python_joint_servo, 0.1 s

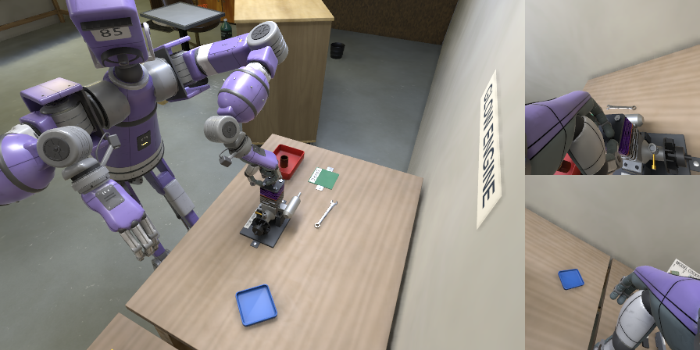R joints 122 80 -76 132 76 -83 53, 428 -273 262, 0 0 -100, 100 -1 0, 69, tips 15 5 125, 21 89 125, 4 89 126, -12 89 122. L joints 139 22 -118 115 77 -91 136, 476 90 157, 0 0 -100, -70 -72 0, 0, tips 18 -35 106, 19 -56 108, 6 -43 70, -10 -40 62. Torso joints 443. Base. Camera 876 -425 796, -46 58 -68, 79 61 -1
right.servo_j([2.133, 1.399, -1.323, 2.308, 1.334, -1.443, 0.919])
right.gripper.move(0.069)
right.move_thumb(0.015, 0.005, 0.125)
right.move_index(0.021, 0.089, 0.125)
right.move_middle(0.004, 0.089, 0.126)
right.move_ring(-0.012, 0.089, 0.122)
left.servo_j([2.427, 0.380, -2.062, 2.009, 1.342, -1.581, 2.376])
left.gripper.move(0.000)
left.move_thumb(0.018, -0.035, 0.106)
left.move_index(0.019, -0.056, 0.108)
left.move_middle(0.006, -0.043, 0.070)
left.move_ring(-0.010, -0.040, 0.062)
torso.move(0.443)
base.move(0.000, 0.000, 0.000)

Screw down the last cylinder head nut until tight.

right.servo_j([2.135, 1.397, -1.321, 2.307, 1.335, -1.446, 0.920])
right.move_ring(-0.012, 0.088, 0.122)
left.servo_j([2.470, 0.533, -2.111, 2.162, 1.120, -1.343, 2.013])
left.move_thumb(0.018, -0.042, 0.103)
left.move_index(0.020, -0.050, 0.105)
left.move_middle(0.006, -0.043, 0.067)
left.move_ring(-0.010, -0.041, 0.060)
